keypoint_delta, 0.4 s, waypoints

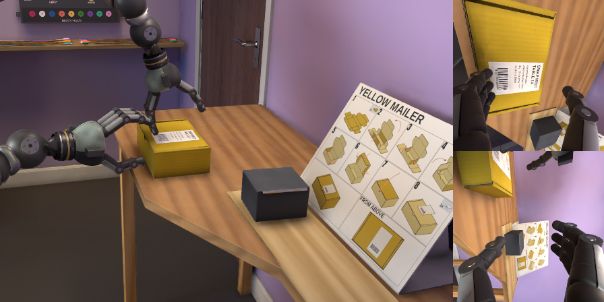R -170 416 1049, 85 8 52, 7 -100 5, 80, tips 0 -50 145, 23 48 147, 0 48 147, -23 47 147. L -110 440 1291, 32 94 11, 89 -34 31, 120, tips 0 70 145, 23 -68 147, 0 -68 147, -23 -68 147. Base. Camera 1386, 2 38 92, 100 -5 0

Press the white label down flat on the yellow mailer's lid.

R500500500500505499501496500t500500500i500500500m500500500 L512521502496500499504498502t500501500i500500500m500500500r500499500 B500500500
